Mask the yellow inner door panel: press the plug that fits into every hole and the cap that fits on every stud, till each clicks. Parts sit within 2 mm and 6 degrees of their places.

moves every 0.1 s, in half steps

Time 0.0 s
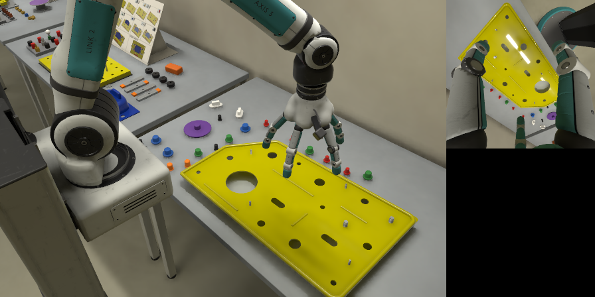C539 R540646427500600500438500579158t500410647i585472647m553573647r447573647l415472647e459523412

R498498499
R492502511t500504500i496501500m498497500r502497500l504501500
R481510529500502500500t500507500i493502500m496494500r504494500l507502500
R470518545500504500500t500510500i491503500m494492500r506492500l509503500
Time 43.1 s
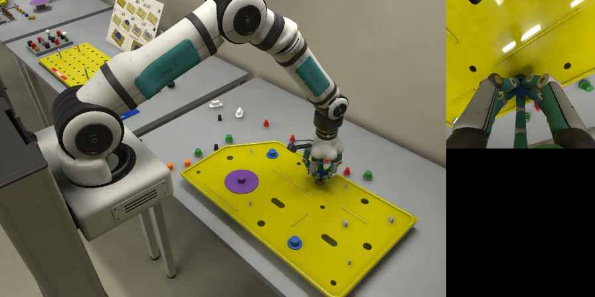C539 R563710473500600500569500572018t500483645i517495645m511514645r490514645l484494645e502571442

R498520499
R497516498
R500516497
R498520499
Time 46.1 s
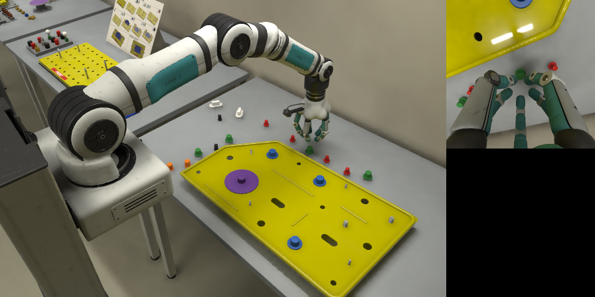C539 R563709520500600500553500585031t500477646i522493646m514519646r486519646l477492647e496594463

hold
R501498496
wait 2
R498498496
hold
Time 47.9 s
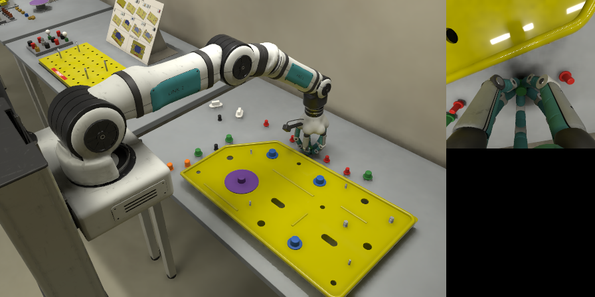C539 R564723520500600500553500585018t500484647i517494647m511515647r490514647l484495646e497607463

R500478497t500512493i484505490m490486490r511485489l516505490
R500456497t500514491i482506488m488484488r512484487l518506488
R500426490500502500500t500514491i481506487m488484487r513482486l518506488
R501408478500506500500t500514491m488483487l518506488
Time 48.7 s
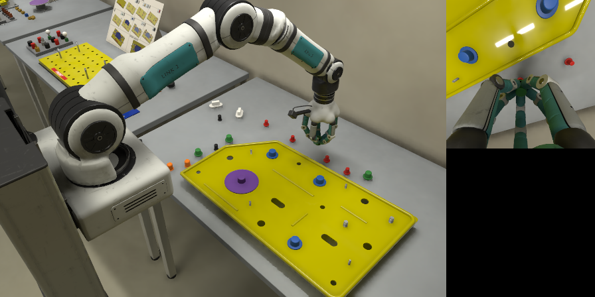C539 R567701502500600501562500578015t500485645i515495645m509513645r491512646l486495645e498580455

R518494391500518500500
R518498391497518500500
R518498391497518500500
R518500394500520500500
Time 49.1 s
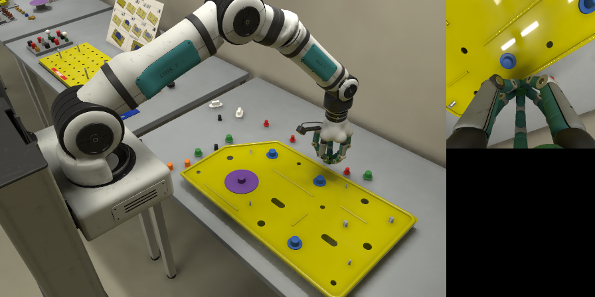C539 R571701479500600500573500569015t500485645i515495645m509513645r491512646l486495645e501572445

R518498394500520500500
R518500391500520500500
R518498391500520500500
R517498393499520502500
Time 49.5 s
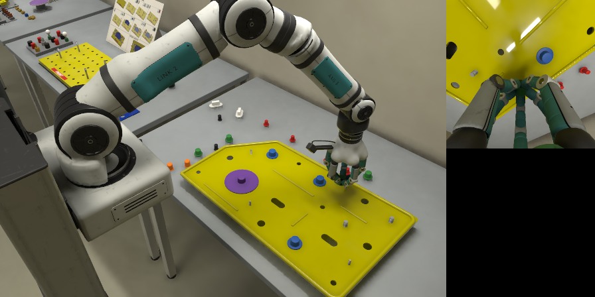C539 R575701458500600501581500558014t500485645i515495645m509513645r491512646l486495645e505568433

R518498394497518500500
R518500394498518499500
R518498394500516500500
R518498394500516500500
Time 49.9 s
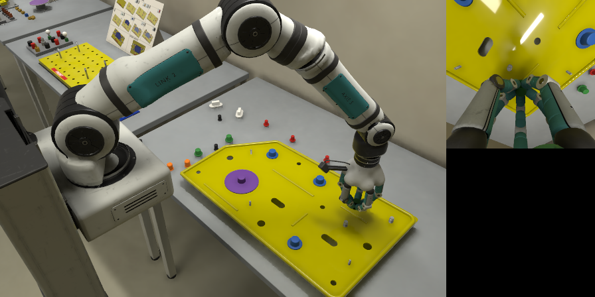C539 R580701432500600500589500546014t500485645i515495645m509513645r491512646l486495645e507567421

R516500397498514499500
R515500406498512499500
R512498427500510500500
R506498448500506500500
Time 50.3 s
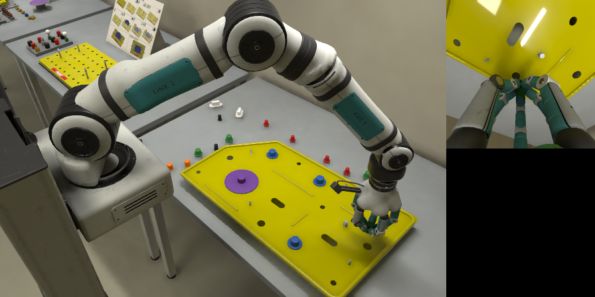C539 R583701414500600501593500538014t500485645i515495645m509513645r491512646l486495645e509568411

R503498472
Rt500514491i481505488m487484487r513482485
hold
hold
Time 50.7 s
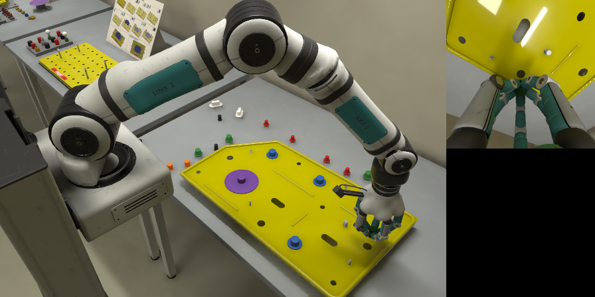C539 R583701412500600500593500538014t500485645i515495645m509513645r491512645l486495645e509568409

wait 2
R496496502
R495496504
R496498502
hold
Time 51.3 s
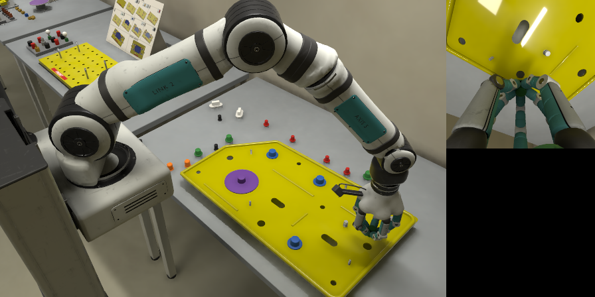C539 R583701412500600500593500538014t500485645i515495645m509513645r491512645l486495645e509568409

hold
R498520499
R497540498
R497546498
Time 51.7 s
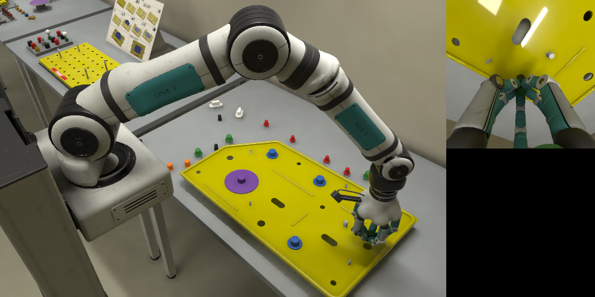C539 R583707412500600500593500538014t500485645i515495645m509513645r491512645l486495645e511571409

R500536500
R497528500
R497520500
R497514500
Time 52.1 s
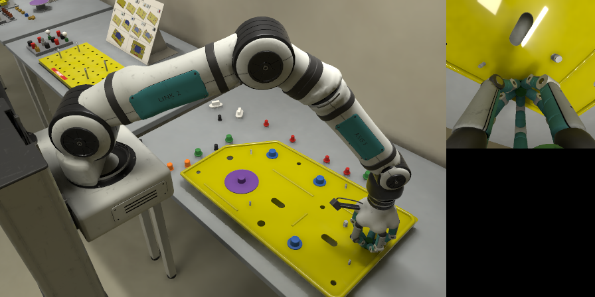C539 R583713412500600500593500538014t500485645i515495645m509513645r491512645l486495645e513576409

R497514500
R497518500
R497518500
hold
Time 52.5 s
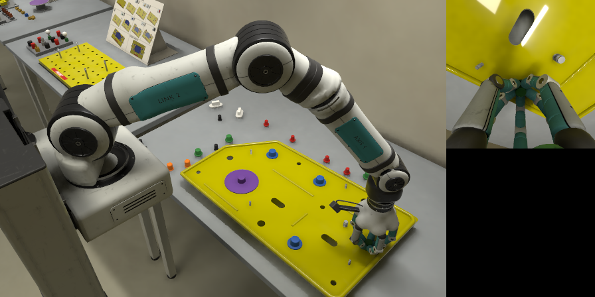C539 R583715412500600500593499538014t500485645i515495645m509513645r491512645l486495645e513578409

Ri481507487m488483487r513483487l519507487
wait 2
R494508501t500508496i490504494m494491494r507491494l510504494
R494500501t500501500i499500500m499500500r500499500l500500501
R497498500t500499500i500499500m500501500r499500500l499500500
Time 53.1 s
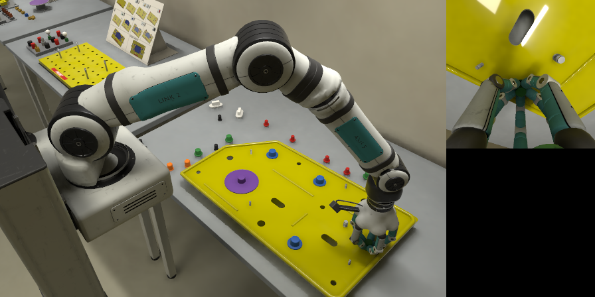C539 R583715412500600500593500538015t500485645i515495645m509513645r491512645l486495645e513578409

R497494500i499500500m500499500r500499500l501500500
R494476501i500500499m500499499r501500499l501500499
R491458506t500500499m500500499r501500499l501500499
R475448531500498500500t500496500i504499500m502503500r499503499l497499499
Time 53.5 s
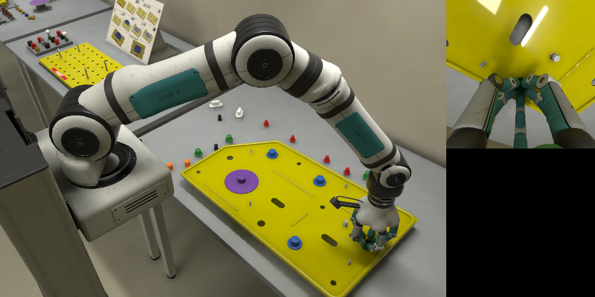C539 R583710413500600500593500538017t500483645i515494644m510513645r490513645l485494645e512574409

R456450560500494500500r497504500l495499500
R443468580500492500500t500495501i505499501m503504501r497505501l494499501
R436490587500492500500i504499501m502503501r497504501
R433500590500492500500t500497501i503500501m502503501l497499501
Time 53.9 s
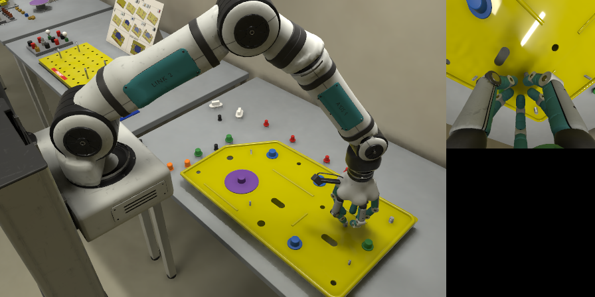C539 R572704428500600500591500542028t500478646i521493645m513517646r487518646l480493645e506563418

R435500591500492500500i502500501r499501501
R435498591500490500500
R435498588502490501500l499500501
R435498588502490501500
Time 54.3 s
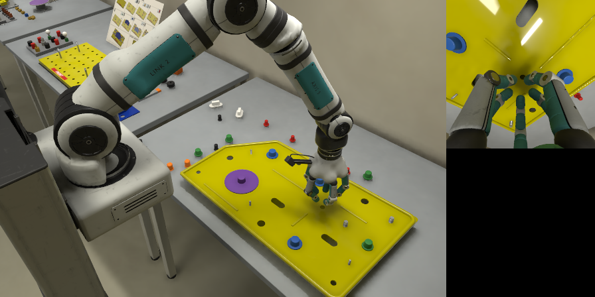C539 R558704448501600500587500548031t500476647i522493646m514519646r486519646l478493646e500559430

R435500588502488501500
R436500590500488500500
R436498590500488500500r500501500
R435498588502488501500
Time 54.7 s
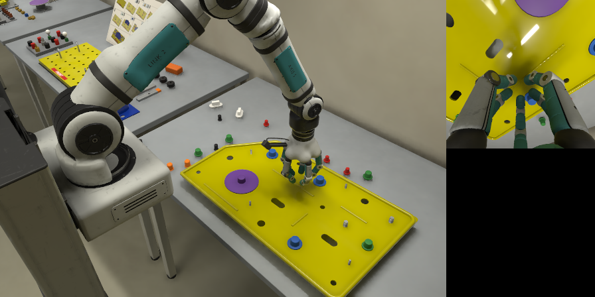C539 R546704466501600499584500555031t500476647i522493646m514519646r486519646l477493647e494557441

R435500588502490501500
R435500588502490501500
R435500588502488501500
R436498587502488501500
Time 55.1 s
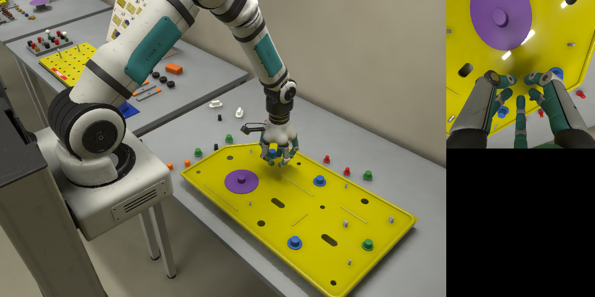C539 R530704488500600500578500563032t500476647i522493646m514519646r486520647l477493647e486556453

R436498587500488500500
R436500590500490500500
R436500590502490501500
R437498588502490501500
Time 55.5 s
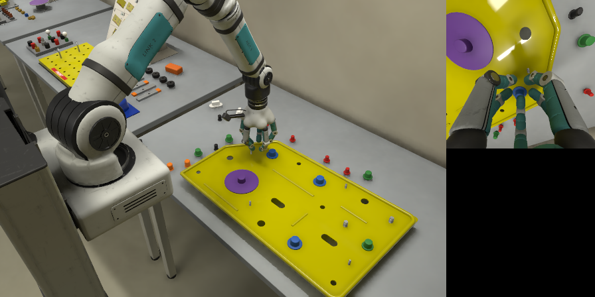C539 R516705509500600499572500569032t500476647i522493646m514519646r486520647l477493647e477559463

R437500585502490501500
R436504587502490501500
R437506588502492501500
R442512582502494501500
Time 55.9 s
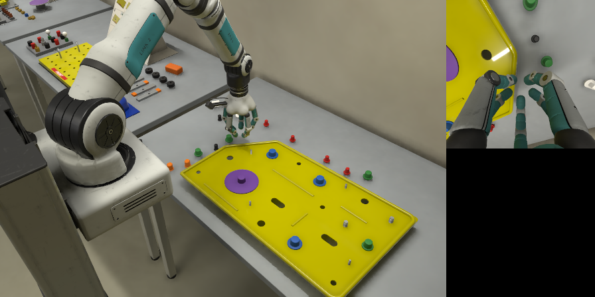C539 R502706528500600499567501574032t500476647i522493646m514519646r486520647l477493647e469564473

R447514572503494500500
R461512553503494500500
R475506531
R489502512
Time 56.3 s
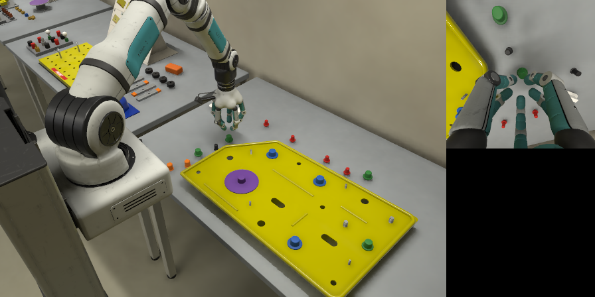C539 R493709541500600500565500576032t500476647i522493646m514519646r486520647l477493647e464570479

R496500502
R501498498500500500500
hold
hold
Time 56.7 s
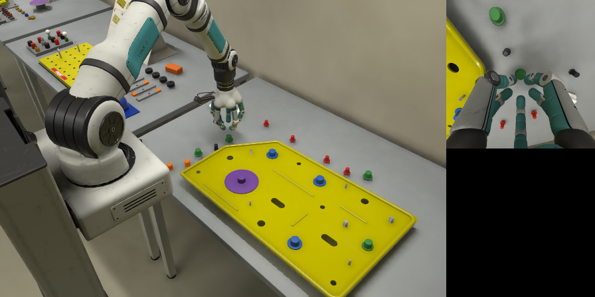C539 R493709541500600500565500576032t500476647i522493646m514519646r486520647l477493647e464570479

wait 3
R501496496
hold
R501498496
hold
hold
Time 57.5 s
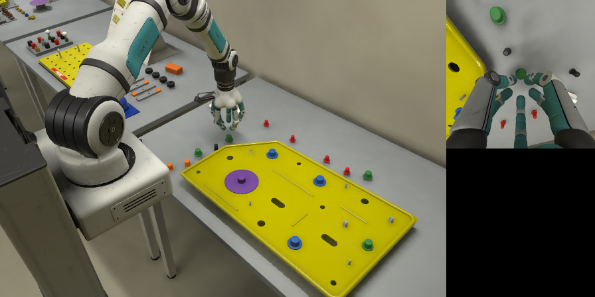C539 R493709541500600500565500576032t500476647i522493646m514519646r486520647l477493647e464570479

R500516497
R500536497
R500552497
R500556497t500502500i499500500m500499500r501499500l502501500
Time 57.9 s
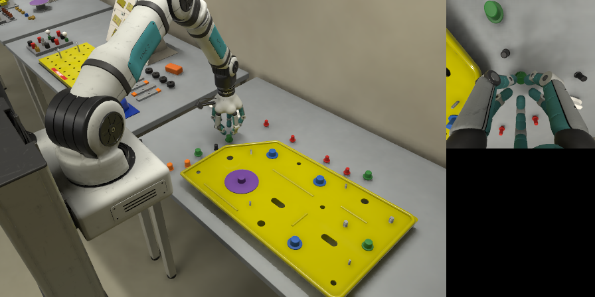C539 R493716541500600500565500576032t500476647i522493646m514519646r486520647l477493647e465575481

R500546497t500505500i496501500m498497500r502496500l505502500
R500528497t500505500
R500512497t500505500i496502500m497497500r503496500l505502500
Rt500505500i496502500m497497500r503496500l505501500
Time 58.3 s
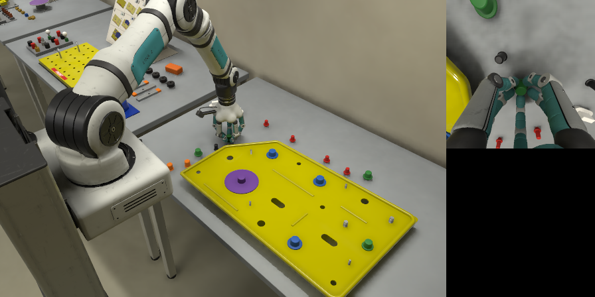C539 R493723541500600500565500576023t500481647i519494646m512516646r488516647l482494647e466581483

Ri496502500m497497500r503496500
Rt500501500i498500500m499498500r501499500l501500499
R500494497t500506497i492502496m495493496r505493495l509503495
R500478497t500511493i485505491m491487491r510487490l516505490
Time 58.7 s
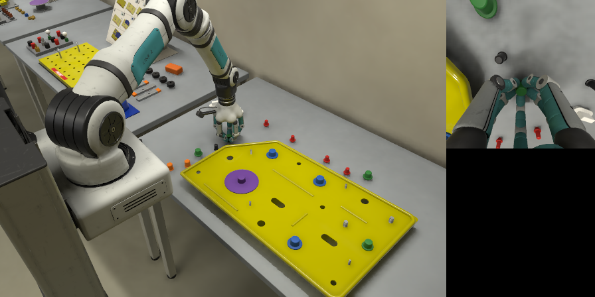C539 R493723541500600500565500576017t500484647i516495647m510514646r490514647l485495646e466581483

R500458497t500512493i484505490m491487490r510486490l516505490
R499430492i486505491m491488491r509488491l515505491
R500410480t500512493i484505490m490487490r510486490l516505490
R502416454t500513492i483506488m489485489r511485488l518506488
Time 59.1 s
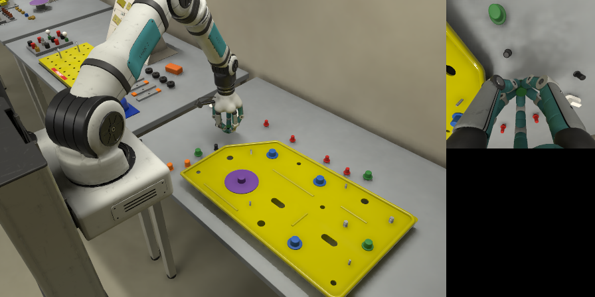C539 R493712540500600500565500576015t500485646i515495646m510513645r491513646l486495646e464569479

R501436424i482506488r511484488
R503464405m489485488l519506488
R503484398t500514491i481506487m488483487r512483487l520506487
R503496398i480506487
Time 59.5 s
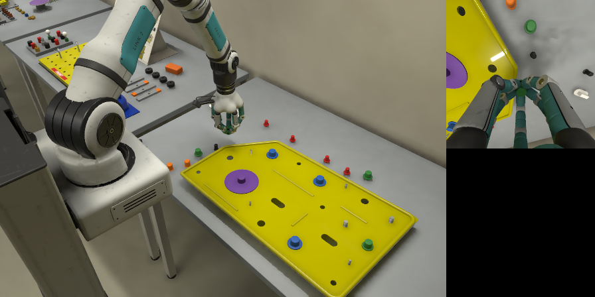C539 R494701521500600500565500576015t500486646i515495645m509513645r491513645l486496645e465555469

R502498410t500515491
R501500431i480507487r512482487
R502500454
R499500477
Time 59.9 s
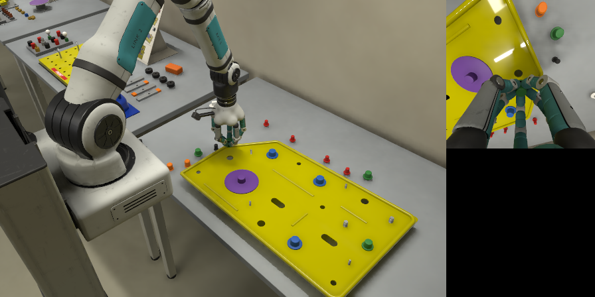C539 R494701506500600500565500576015t500486645i515495645m509513645r491513646l486495645e467550463

R499498492
hold
hold
R500520497
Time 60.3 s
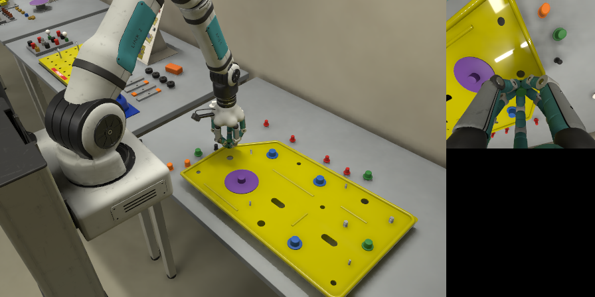C539 R494701505500600500565500576015t500486645i515495645m509513645r491513646l486495645e467549463

R501542496
R501546496
R500538497
R500528497
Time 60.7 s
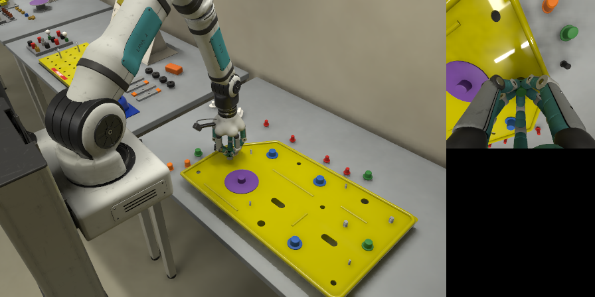C539 R494710505500600500565500576015t500486645i515495645m509513645r491513646l486495645e469556467

R498520496
R500516497
R500514497
R500516497
